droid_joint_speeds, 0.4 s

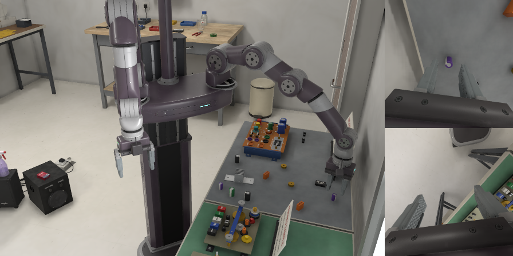R joints 16 18 23 127 0 11 -16, 320 -260 245, 0 0 -100, 0 100 0, 94. L joints 31 76 30 28 0 46 90, 501 457 54, -1 0 -100, -85 -52 1, 41. Torso joints 907. Base. Camera 1322 -489 938, -81 35 -47, 40 91 -1

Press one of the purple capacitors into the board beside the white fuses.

[0.00, 0.00, 0.00, 0.00, 0.00, 0.00, 0.00, 0.00, 0.00, 0.07, -0.04, -0.04, 0.00, 0.00, 0.00, 0.56, 0.000, 0.000, 0.000, 0.000]
